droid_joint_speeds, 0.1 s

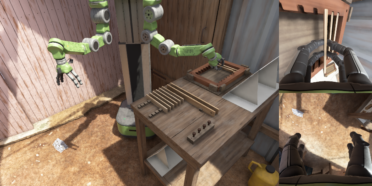R joints 15 5 75 36 113 156 16, 542 -321 140, 0 0 -100, 15 99 0, 126, tips 18 -74 147, 18 74 147, -18 74 147, -18 -74 147. L joints 61 -14 68 50 104 105 36, 169 697 78, -48 53 -70, -50 50 71, 0, tips 19 7 146, 18 -9 146, -18 -9 146, -18 7 146. Torso joints 686. Base. Camera 1407 313 722, -79 -16 -59, -14 99 -7

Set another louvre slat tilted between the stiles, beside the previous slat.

[0.00, 0.00, 0.00, 0.00, 0.00, 0.00, 0.00, 0.00, 0.000, 0.000, 0.000, 0.000, 0.000, 0.000, 0.000, 0.000, 0.000, 0.000, 0.000, 0.000, 0.04, -0.03, 0.04, -0.02, -0.01, 0.07, -0.08, 1.00, 0.000, 0.000, 0.000, 0.000, 0.000, 0.000, 0.000, 0.000, 0.000, 0.000, 0.000, 0.000, 0.000, 0.000, 0.000, 0.00]
